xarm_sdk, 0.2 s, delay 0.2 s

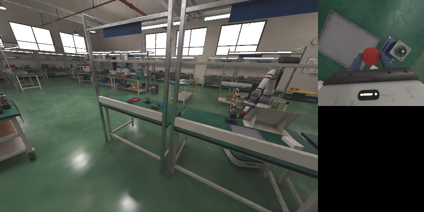R 330 -417 1005, 11 -34 -94, -96 -29 -1, 53. Base. Camera 1557 -1317 1492, -93 -8 -37, -10 99 3
arm.set_servo_cartesian([329.9, -416.8, 1004.6, -179.4, -20.7, -73.4])
arm.set_gripper_position(409)
base.move(0.0, 0.0, 0.0)

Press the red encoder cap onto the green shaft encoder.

arm.set_servo_cartesian([243.9, -445.2, 1026.0, -179.7, -20.8, -71.8])
arm.set_gripper_position(337)
base.move(0.1, 0.0, 0.0)
